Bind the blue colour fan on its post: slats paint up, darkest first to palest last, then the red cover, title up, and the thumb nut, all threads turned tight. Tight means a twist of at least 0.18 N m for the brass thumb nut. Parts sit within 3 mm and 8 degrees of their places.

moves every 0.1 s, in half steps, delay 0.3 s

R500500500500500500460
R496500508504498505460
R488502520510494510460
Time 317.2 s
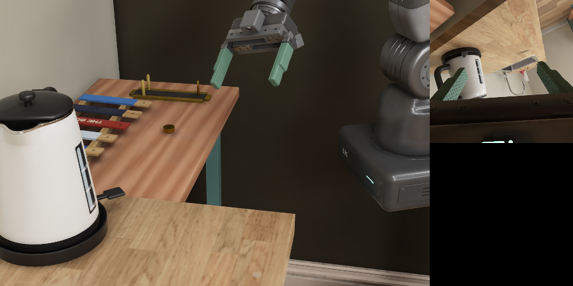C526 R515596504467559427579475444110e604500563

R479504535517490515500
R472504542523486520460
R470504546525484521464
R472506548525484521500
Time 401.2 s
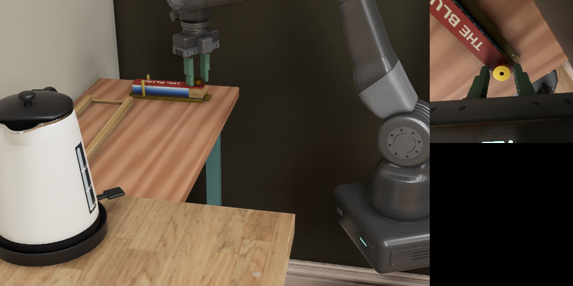C526 R491644633500600500568500573037e562551583

R502498499500390500500
R503498498500392500500
R503498498500392500500
R502498499500390500500
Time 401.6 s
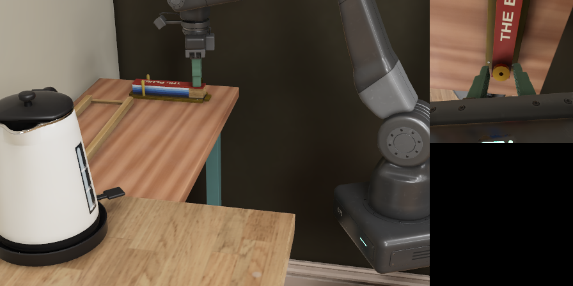C526 R491644633500600500492500600037e562551584

R502500499500390500500
R502500499500392500500
R502498499500392500500
R502498496498390501500
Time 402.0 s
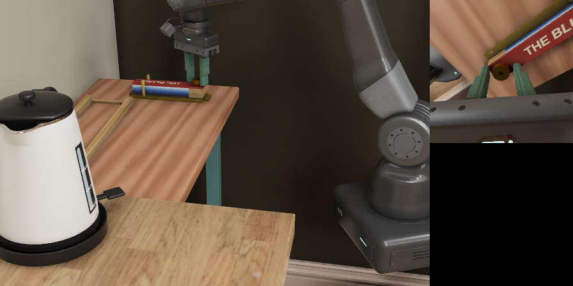C526 R491644633500600500420500561037e562551584

R502498496498390501500
R502498499501392502500
R502498499501406502500
R502498499500422500500
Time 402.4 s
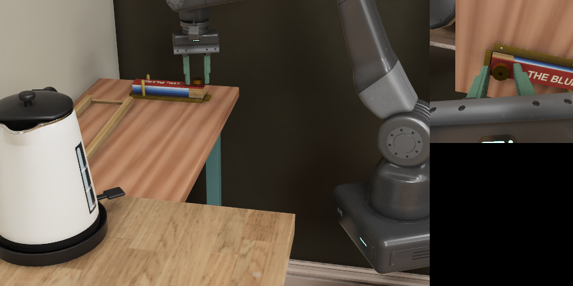C526 R491644633500600499402500482037e561551584

R502498499500452500500
R502498499500482500500
hold
hold
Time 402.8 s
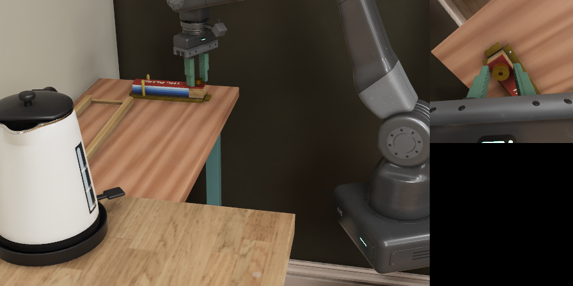C526 R491644633500600500438500421037e561551584

R503498498500502500482
hold
hold
R502498499
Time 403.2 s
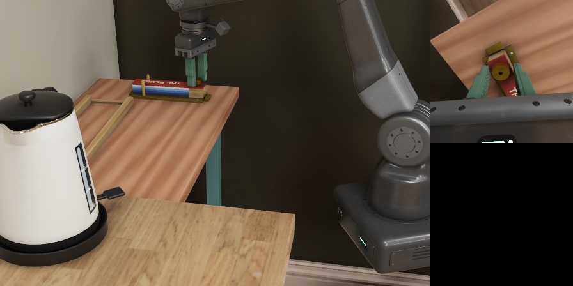C526 R491644633500600500445500417037e561551584

hold
R502498499501524502500
R502498499501554502494
R502498499500580500500
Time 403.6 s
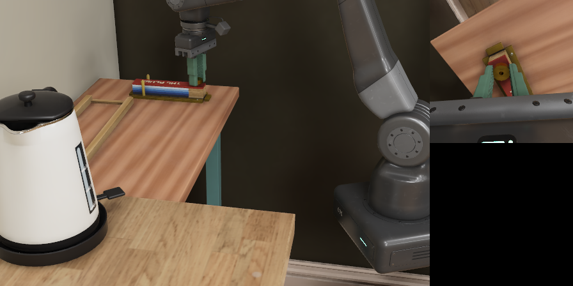C526 R491644633501600500444500417024e561551584

R502498499500598500500
R502498499500606500500
R502498499500608500500
R502498499500610500500
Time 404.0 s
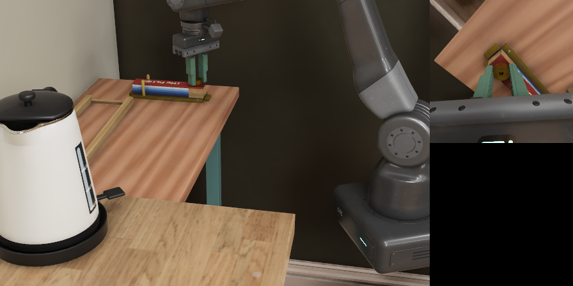C526 R491644633500600500418500443024e561551584

R500498497502610499500
R500498497502608499500
R502500499500608500500
R502500499500610500500
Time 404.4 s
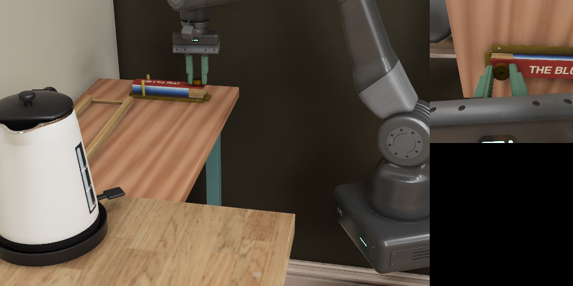C526 R491644633500600499402500521024e562551584

R499500498500610500500
R500498497500608500500
R499500498500608500500
R500500500500610500500
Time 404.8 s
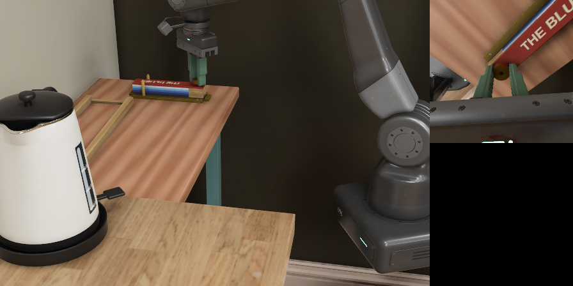C526 R492644633499600500450500587024e562551583

R500500500500610500500
R499498498500608500500
R500498497500608500500
R500500497500610500500
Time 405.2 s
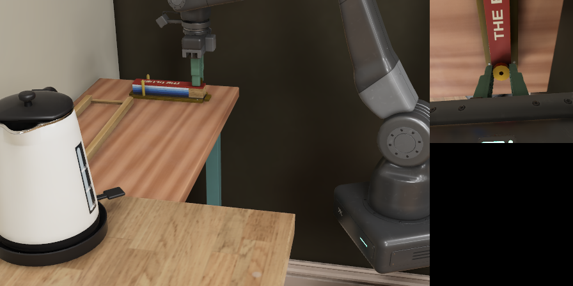C526 R492644633500600500531500595024e562551583

R500500500500610500500
R500500500500610500500
R502500499500610500500
R500498497500608500500
